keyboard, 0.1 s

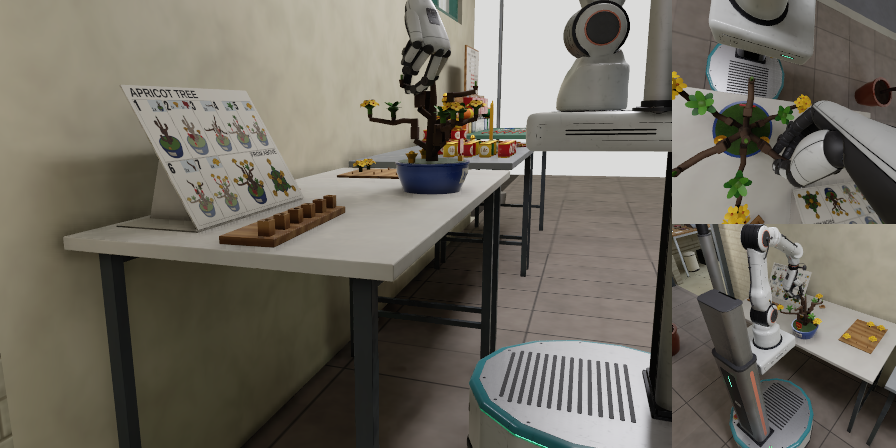R 186 -66 1443, -38 83 42, 46 56 -69, 7, tips 21 51 176, 33 80 178, 9 79 178, -14 61 80, -31 60 72. Base. Camera 945, 0 19 98, 100 2 0

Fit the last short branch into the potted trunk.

> x7
